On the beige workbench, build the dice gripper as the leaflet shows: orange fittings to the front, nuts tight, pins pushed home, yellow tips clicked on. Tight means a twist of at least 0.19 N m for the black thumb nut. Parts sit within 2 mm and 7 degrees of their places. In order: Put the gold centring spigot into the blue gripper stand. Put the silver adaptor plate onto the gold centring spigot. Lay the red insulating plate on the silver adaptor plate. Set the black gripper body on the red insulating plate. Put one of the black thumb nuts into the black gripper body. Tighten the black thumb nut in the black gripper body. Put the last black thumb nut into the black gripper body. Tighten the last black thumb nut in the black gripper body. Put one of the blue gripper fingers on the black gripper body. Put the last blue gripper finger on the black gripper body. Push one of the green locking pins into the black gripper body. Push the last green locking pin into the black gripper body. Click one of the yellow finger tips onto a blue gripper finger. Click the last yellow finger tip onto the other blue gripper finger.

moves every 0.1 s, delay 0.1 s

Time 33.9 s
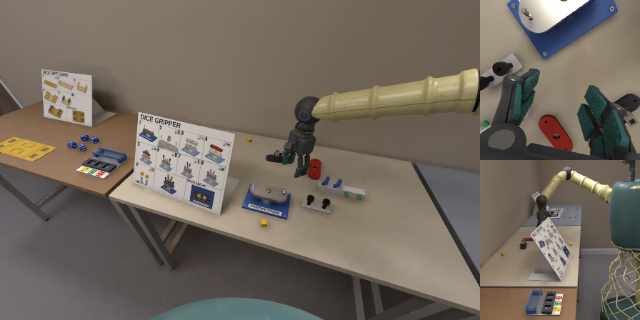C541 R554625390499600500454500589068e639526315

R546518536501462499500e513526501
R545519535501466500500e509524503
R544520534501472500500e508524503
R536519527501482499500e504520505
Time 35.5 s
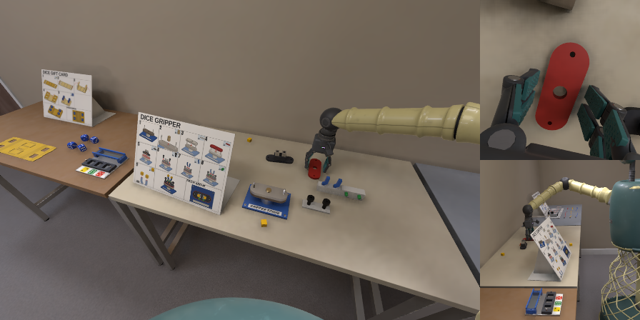C541 R586646414500600500406500535068e646547318

hold
hold
R500500499500500500476
hold
hold
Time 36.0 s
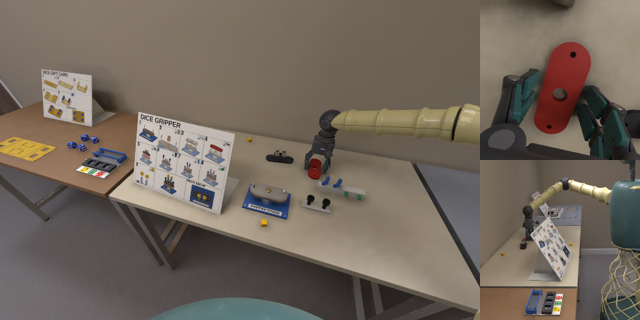C541 R586648414500600500406500535068e646547318

R499499500
hold
hold
hold
R500499500500500500490
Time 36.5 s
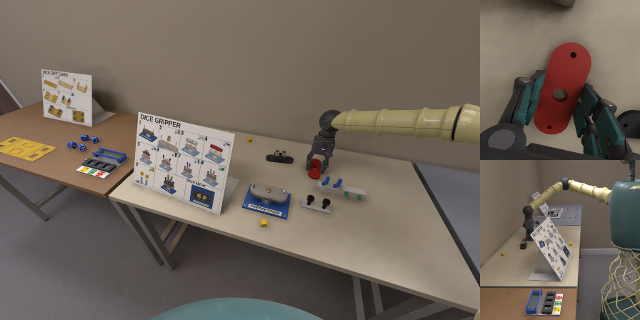C541 R586648414500600500406500535051e646547318

hold
hold
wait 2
R499492500
R498484499
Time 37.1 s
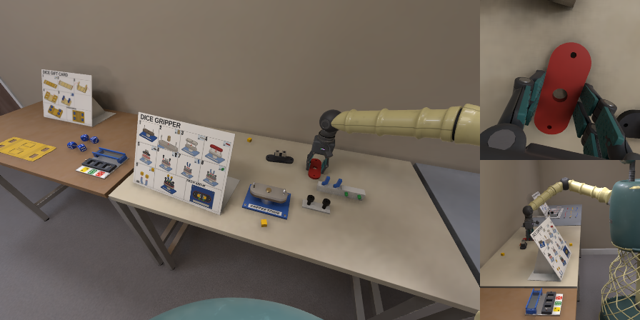C541 R586648414500600500406500535051e646547318

R492478494500502500500e501491495
R484476488500505500500e500488495
R472476479500514500500e498483495
R462476472499524500500e494477496
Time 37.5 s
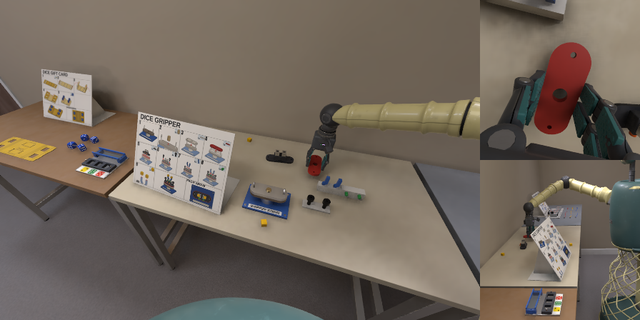C541 R583639411500600500408500539051e646543316

R456479468499532500500e491476498
R454480467499537500500e488474499
R455481466499539500500e486473499
R455482466500539500500e483471500
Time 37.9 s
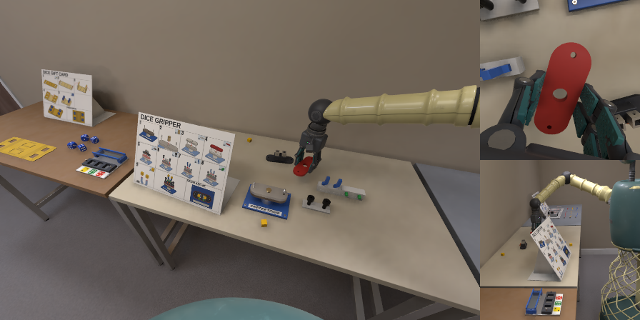C541 R565630398500600501434500575051e643532315

R455482466500539500500e480470501
R454481466499539501500e477468501
R454482466499538501500e473467501
R456485466500536500500e471468502
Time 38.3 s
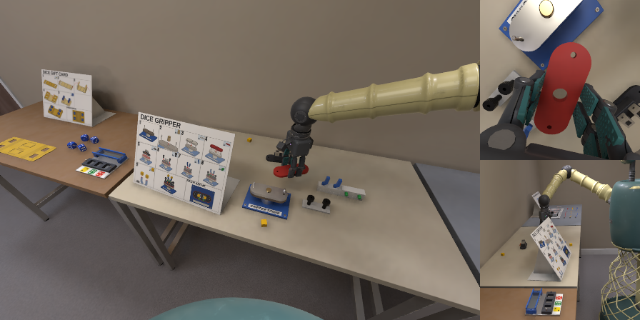C541 R546622383500600501487499599051e634519315

R460492470500527500500e472475504
R466499475499517500500e476483506
R478509484499508501500
R488515491500503501500
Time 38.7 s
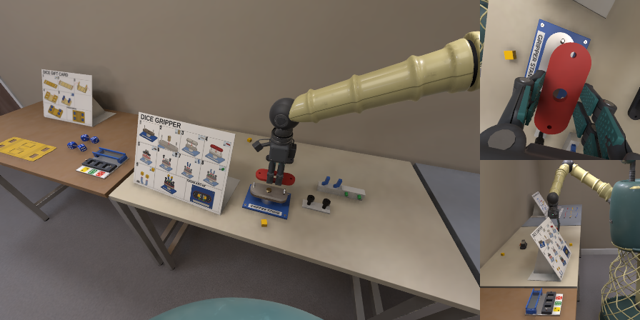C541 R529619370501600502528498596051e622507316

R496511496
R498503499
hold
hold
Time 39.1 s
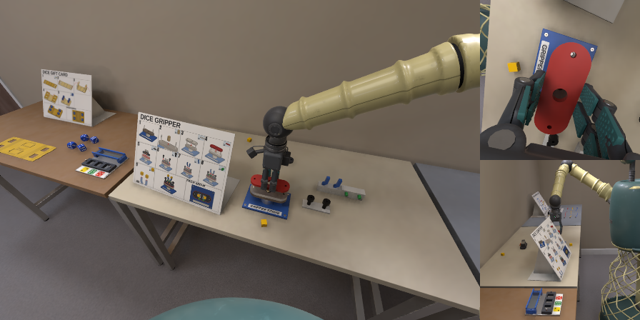C541 R525623368500600502531498595051e619507318

R500500500
R500502500
R500504500
R500505500
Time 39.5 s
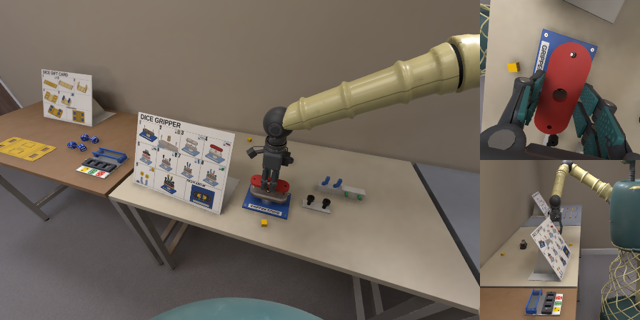C541 R526624368500600502531498595051e619507318

R499506499
R499506499
R500505500
R500505500
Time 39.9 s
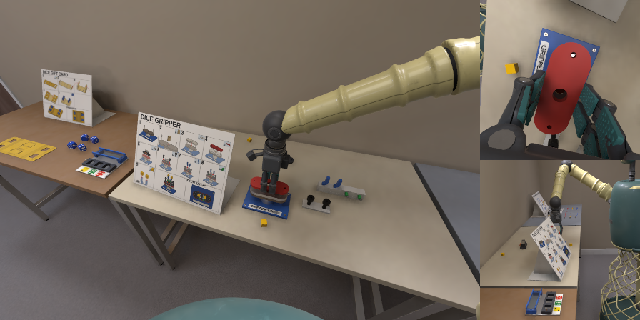C541 R525626368501600502531498595051e618508319

R500505500
R500505500
R500505500
R500506500e500506504
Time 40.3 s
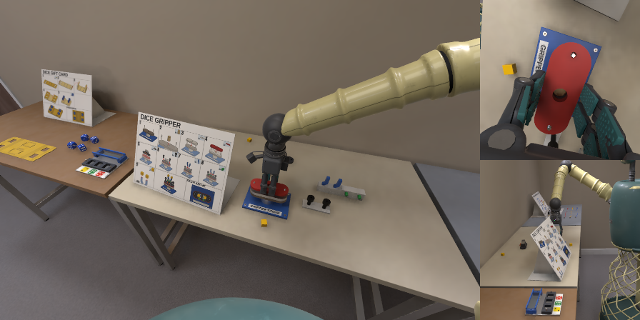C541 R526629368500600502531498595051e618509320

R500505500
R500505500
R499505499
R499505499
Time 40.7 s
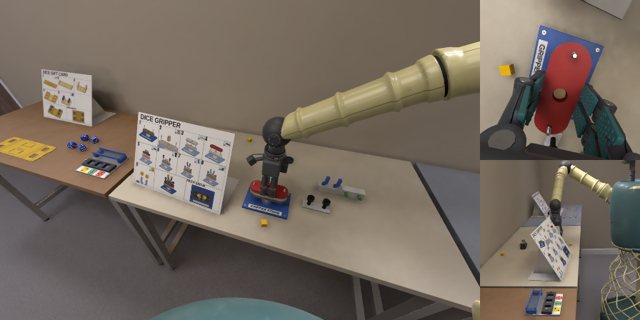C541 R526631368500600502531498595051e618511322

R500503500
hold
hold
R500500500
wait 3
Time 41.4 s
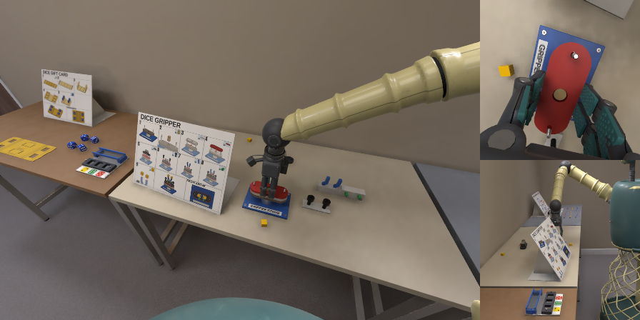C541 R526632368500600501531498595051e617511322

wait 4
R500500500500500500513
hold
hold
hold
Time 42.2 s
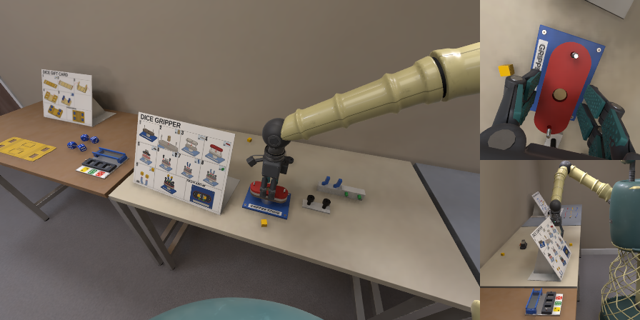C541 R526632368500600501531499595064e618511322

R499498500
R499492500
R500485502
R504482511
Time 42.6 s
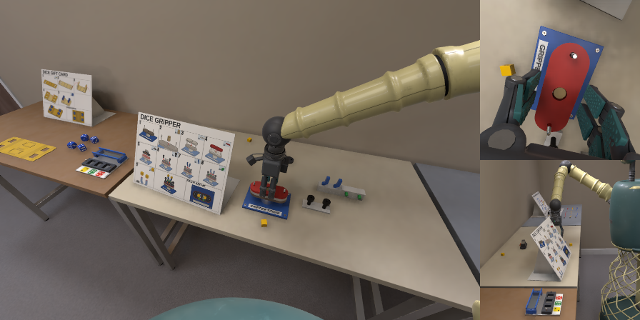C541 R525630368500600501531498595064e618510321

R508484524500499500500e506503498
R514492541499498500500e506513505
R519499554499496500500e503518511
R521502561500495500500e501521515
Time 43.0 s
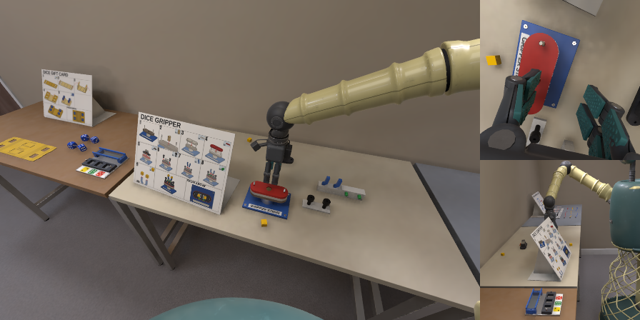C541 R530624381500600501529499596064e620511321

R521503562500495500500e498522517
R522505562500495500500e494523519
R522506562501496500500e492524519
R521507561501496499500e488524520
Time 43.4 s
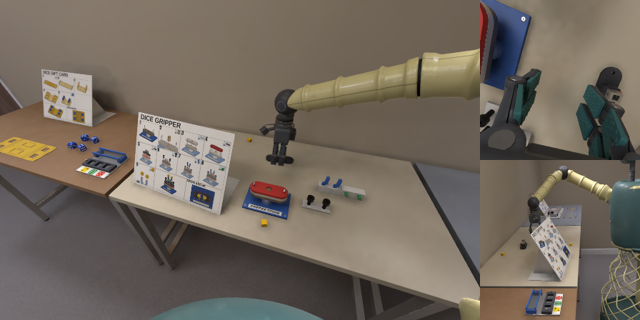C541 R540626408500600499521501598064e619521328

R519508557501496499500e486524520
R514511543
R509513528
R505508513
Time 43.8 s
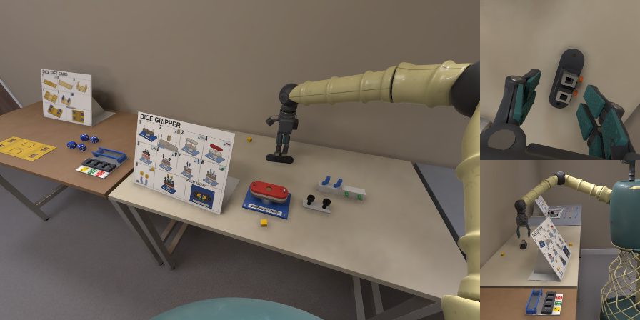C541 R547630429500600499517501599064e614531336

hold
hold
hold
R498508500500500500486
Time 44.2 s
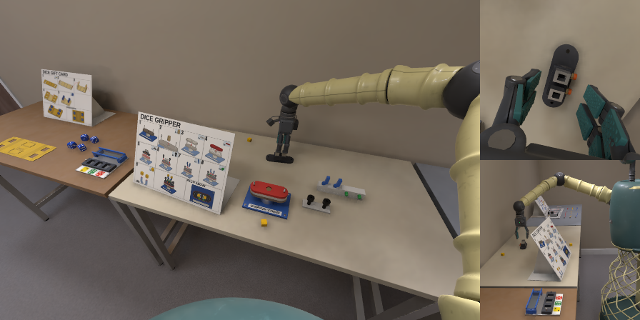C541 R548631431500600500517500599064e613533338

R498516499
R498519499500499500500
R499516499e502509503
R500510499
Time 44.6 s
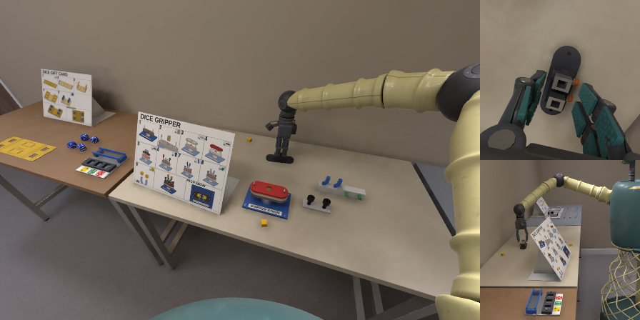C541 R548637431500600500516500599050e612535339

hold
hold
hold
hold
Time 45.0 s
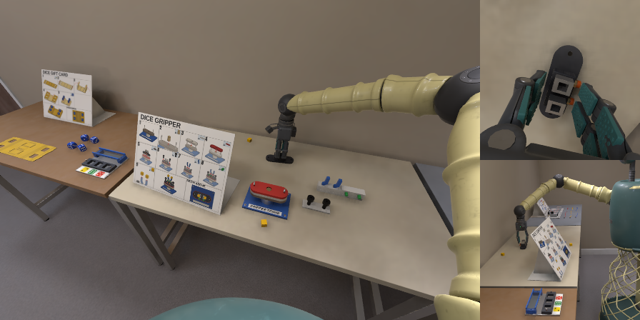C541 R548639431500600500516500599050e612537340

R500500500500500500465
hold
hold
hold
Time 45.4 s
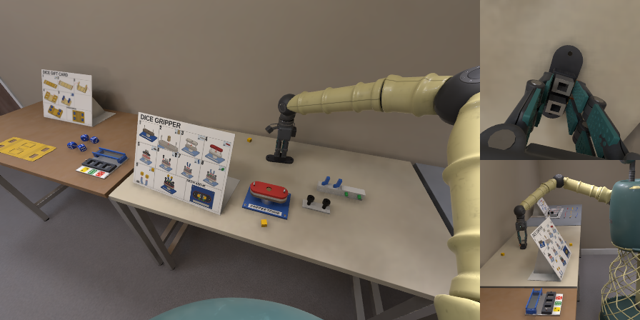C541 R548639431500600500516500599024e612537340

hold
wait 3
R499492500
R499484498500501500500
R496477489500507500500
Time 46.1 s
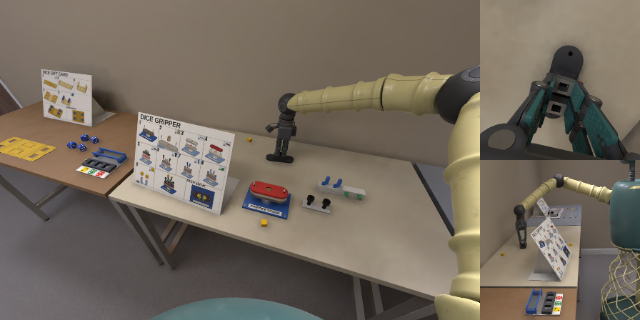C541 R548638431500600500517500599024e612537339

R492474479500515500500
R490477473500528500500e503474486
R490483471499539500500e500473486
R490488473499544500500e495471487
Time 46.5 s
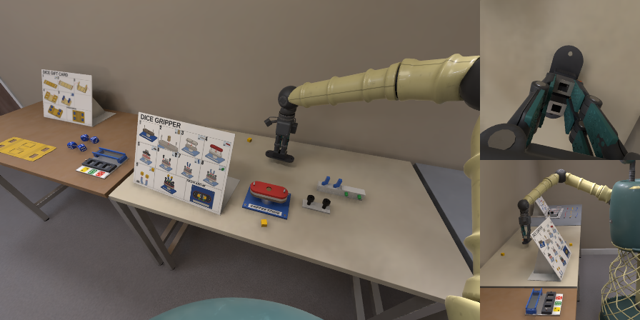C541 R545628422500600500547500588024e614527335

R491489475499546499500e492471488
R491490474499546499500e490471488
R490490475499546500500e488470487
R491490475499546500500e485469486
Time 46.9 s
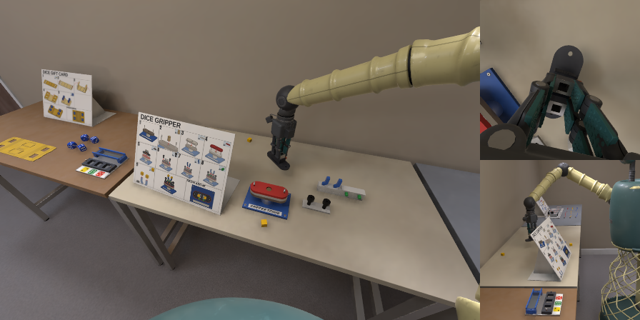C541 R541624411500600500592500538024e611515329

R491491475499546500500e483468485
R491491475500546500500e480467484
R492491475500545499500e477467483
R492491475499545499500e474467483
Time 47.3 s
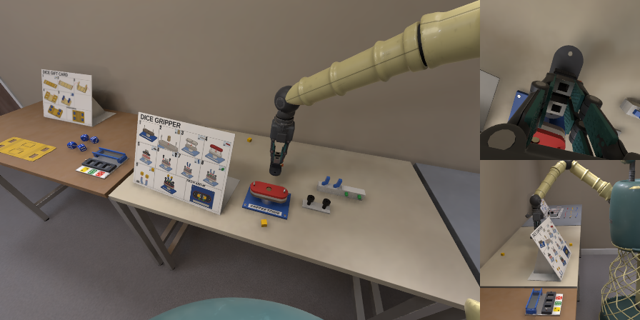C541 R537621400499600501595501470024e603500322

R491490475499546500500e471467482
R491490475499546500500e468467480
R491491475500546500500e464468479
R491491475500546499500e462469478
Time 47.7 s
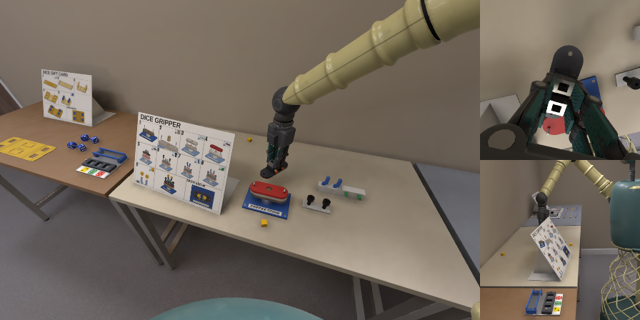C541 R533617389499600501554501416024e591486314

R491491475499545499500e459471476
R490490471499544500500e457472473
R489490467500541500500e458473470
R489493468500528499500e468479475
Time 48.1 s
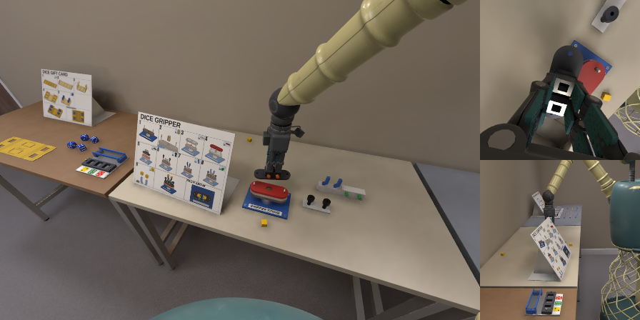C541 R529614377499600501489501401024e573473303

R491497474500514499500
R495502486
R498504495
R500504500
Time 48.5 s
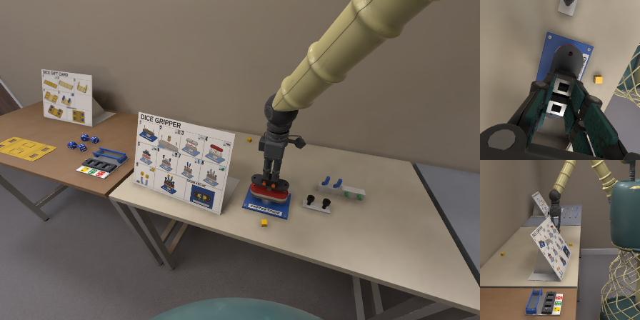C541 R526613368500600502469502405024e563466295

R500503500
hold
hold
hold
R500500500
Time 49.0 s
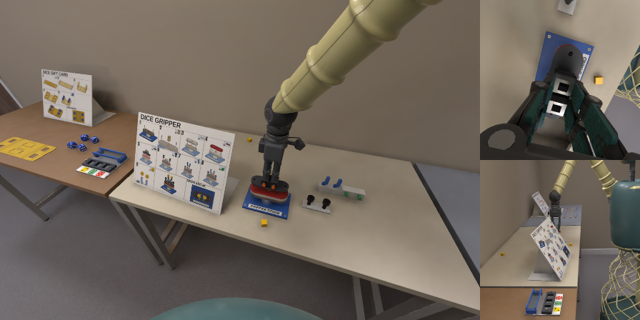C541 R526615368500600501470501405024e562467296

R500502500
R500503500
R500504500
R500504500
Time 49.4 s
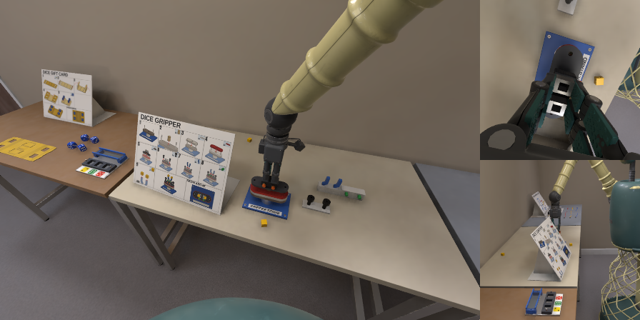C541 R526616368500600501470501405024e562467297

R500505500
R500505500
R500504500
R500504500
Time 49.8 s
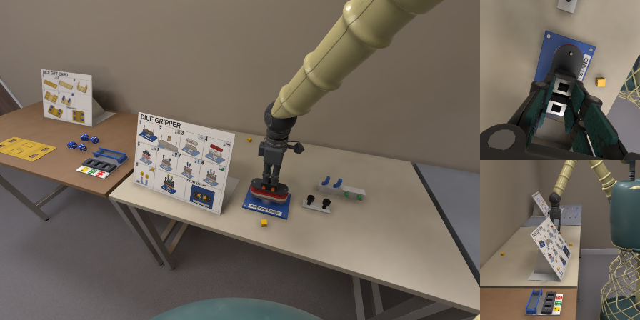C541 R526619368500600501470501405024e561468299

R500505500
R500505500
R500504500
hold
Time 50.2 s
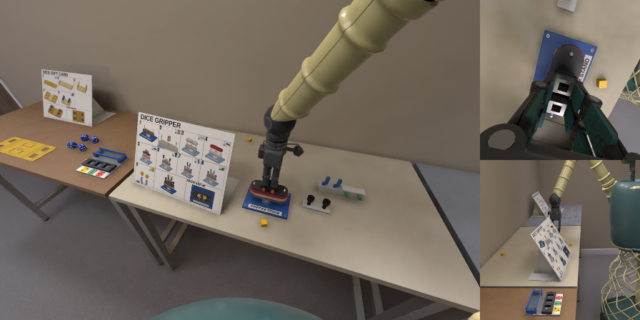C541 R526621368500600501470501405024e560469300

R500501500
hold
hold
R500499500
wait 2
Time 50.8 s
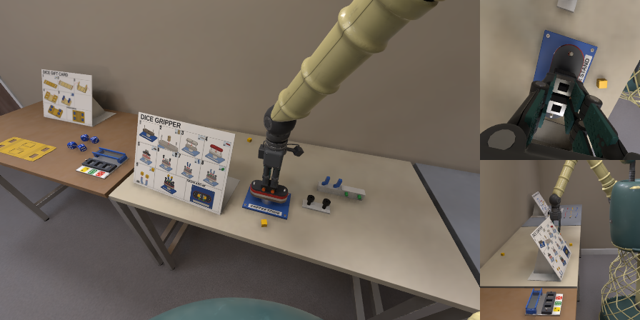C541 R526621368500600501470501405024e560469300

hold
R500500500500500500516
hold
hold
hold
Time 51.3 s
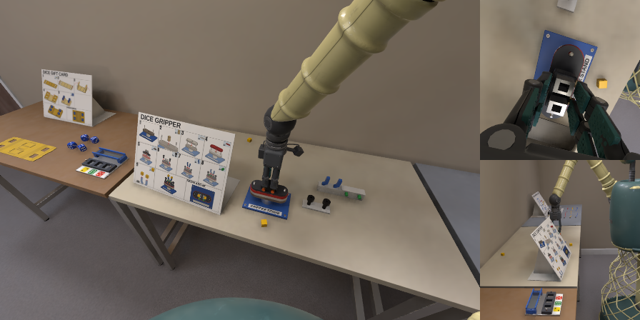C541 R526621368500600501470501405040e560469300

R500498500
R499491500
R501485499500499500500
R510482497500496500500
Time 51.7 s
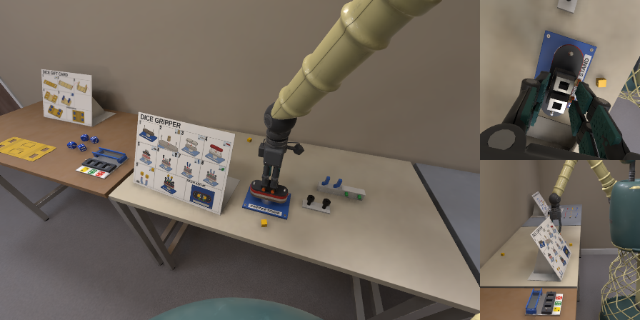C541 R526618368500600501470501405040e560469299

R520483495500490500500
R529489494500478501500e548500489
R535494492499466501500e563507492
R538497492499460500500e565511493
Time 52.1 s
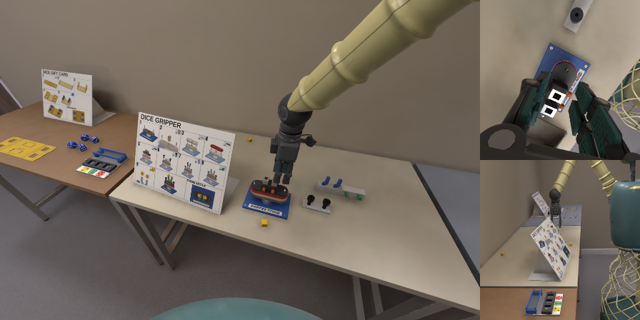C541 R536612366499600501494501400040e573467294

R537500492500459500500e562514492
R534504492500459500500e559518493
R533509492500459499500e556522495
R531516493500459499500e551525499
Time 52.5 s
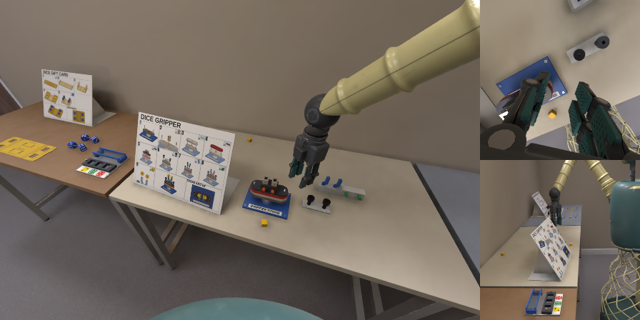C541 R552613362499600500553501415040e601473290

R526522494500460499500e544527504
R519529495500463499500e533528511
R512534497500469500500
R506531498500481500500
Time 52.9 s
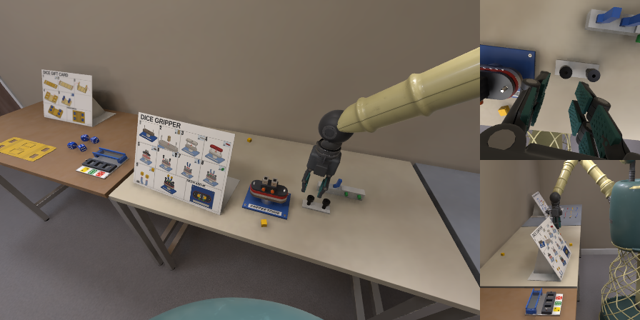C541 R562624360500600500591500459040e621485292

R502523499500493500500
R500512499
hold
hold
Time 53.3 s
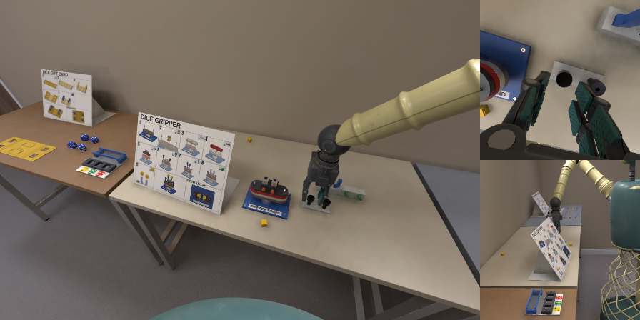C541 R564633359500600500595500469040e623490298

hold
hold
R500505499e500502503
R500511499e498504507
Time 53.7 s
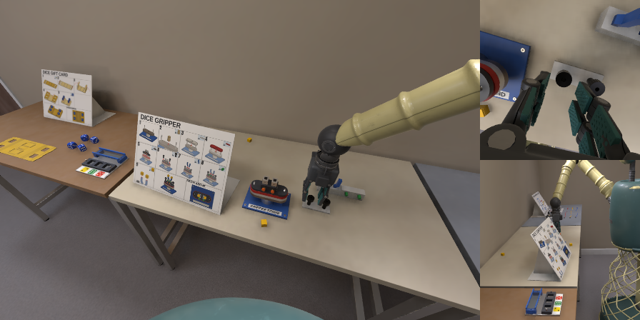C541 R564633360500600500595500469040e622490298

R500514499e496505509
R500513500e496504509
R500508500e498502506
Re499500502
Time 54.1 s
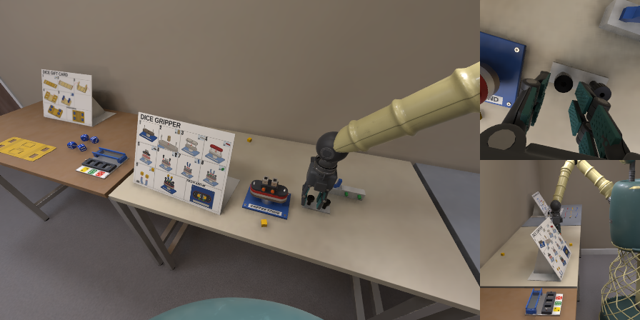C541 R564639359500600499595500469040e621492301

hold
hold
R499499500500500499476
hold
hold
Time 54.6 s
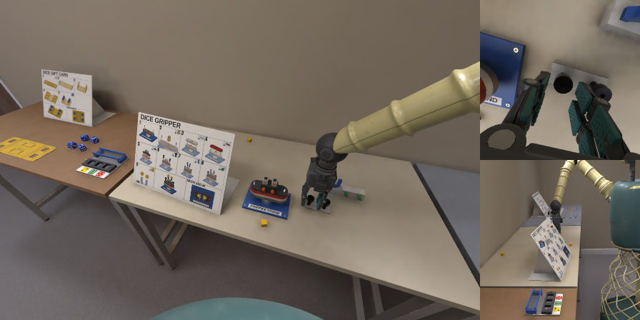C541 R564639359500600500595500469039e620492302

hold
hold
hold
hold
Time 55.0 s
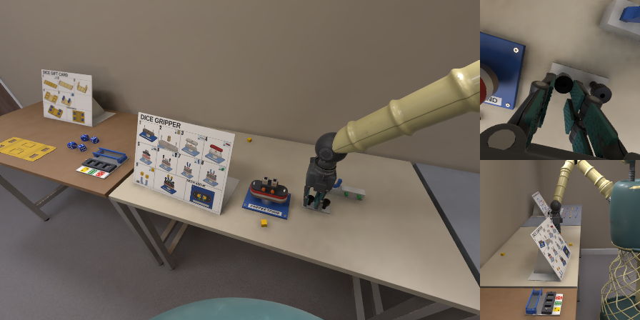C541 R564639359500600500595499469024e620492302

hold
R500490500e507499492
R500481500501498500500
R499475500500488500500
R497475501500476500500
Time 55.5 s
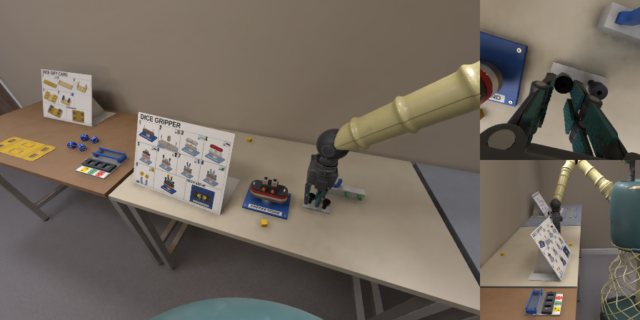C541 R564634359500600500595500470024e622491298

R496480502500466500500e524512490
R495485502499459500500e526518495
R495488502499456500500e522519498
R493489502499455500500e518517500
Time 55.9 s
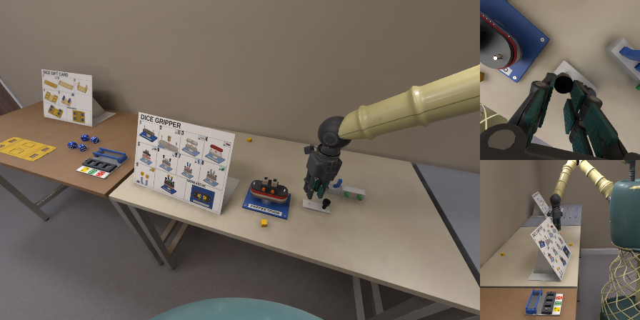C541 R562625360501600500598499518024e631495294

R492490502500455500500e514515502
R492490503500456500500e512514503
R491491503500456500500e510514504
R490492503500456500500e508514506
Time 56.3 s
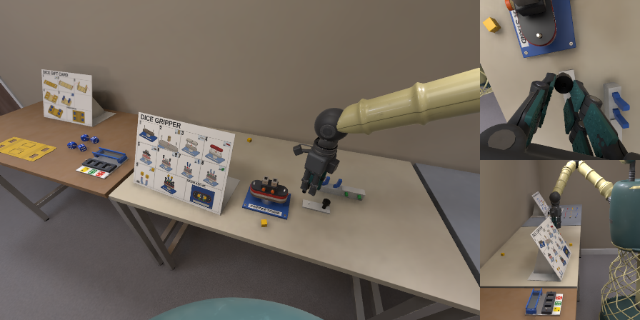C541 R559621361501600500565499576024e638502295

R489493503499455500500e506513507
R489494504499455500500e504512508
R489495504500456500500e504512508
R489495504501456500500e504512508
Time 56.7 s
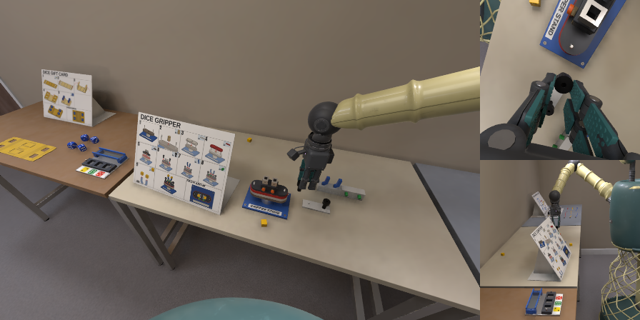C541 R555617362502600500503500600024e640507298

R488495504500455500500e503511508
R488496504500455500500e502511509
R488497504500456500500e502511509
R488497504500456500500e501511509
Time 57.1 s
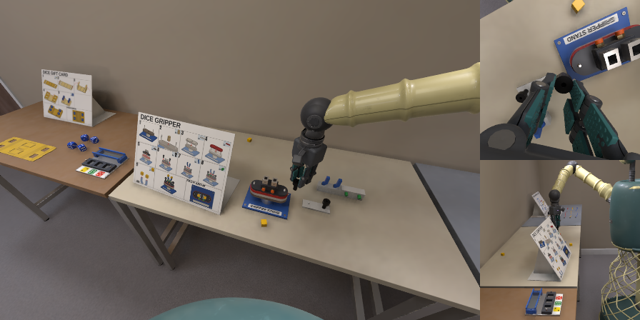C541 R550616364503600501440501580024e641512301

R486497504500455500500e500511510
R484497506501458501500e498510511
R482501506501469501500e492507514
R483505505500482500500e490504514
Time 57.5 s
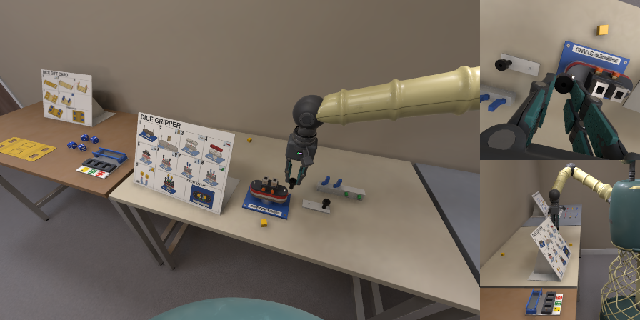C541 R544614366501600503403501526024e641517306

R489504503500492500500
hold
R500500500
hold
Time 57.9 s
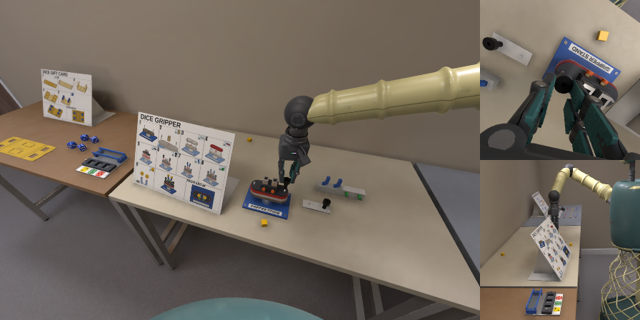C541 R539615368501600503400501509024e638518310

R499500500
hold
hold
hold
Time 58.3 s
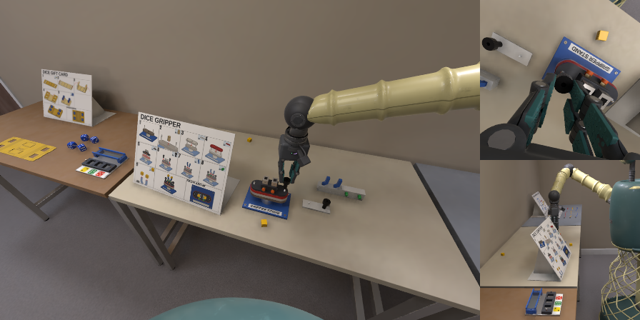C541 R539616368501600503400500509024e638518310

hold
hold
R500501499499500500500
R500504499498500501500
hold
